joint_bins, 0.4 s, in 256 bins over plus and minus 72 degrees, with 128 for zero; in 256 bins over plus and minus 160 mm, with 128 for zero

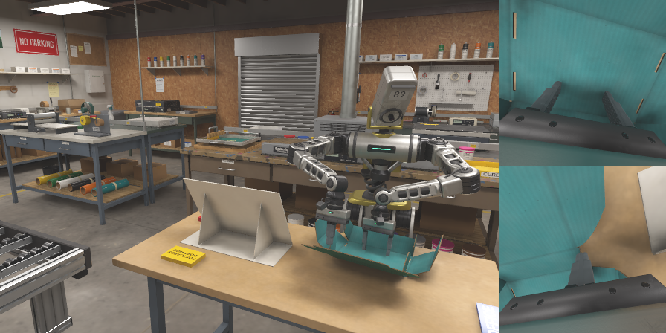R joints 89 23 -101 73 -98 73 -118, 569 -119 85, 20 -3 -98, -16 -99 0, 0. L joints 80 20 -103 97 -109 73 -107, 426 32 16, 13 -2 -99, -16 -99 0, 77. Torso joints 400. Base. Camera 1744 99 638, -89 -40 -23, -41 91 0

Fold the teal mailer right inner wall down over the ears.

131 135 127 151 124 130 144 1 128 128 128 128 128 128 128 181 128 128 128 128
